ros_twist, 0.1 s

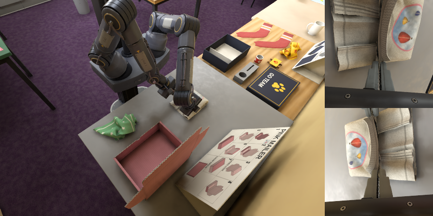R 417 10 55, 37 49 -79, 0 -85 -53, 2. L 544 16 50, 6 53 -85, 0 85 53, 3. Base. Camera 784 -478 832, -39 39 -83, 69 73 2

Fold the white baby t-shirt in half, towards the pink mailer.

right_twist: {linear: {x: -0.001, y: -0.038, z: -0.027}, angular: {x: 0.15, y: 0.03, z: 0.00}}
right_gripper: {position: 0.005}
left_twist: {linear: {x: 0.001, y: -0.042, z: -0.027}, angular: {x: 0.18, y: 0.02, z: 0.01}}
left_gripper: {position: 0.000}
cmd_vel: {linear: {x: 0.000, y: 0.000}, angular: {z: 0.00}}
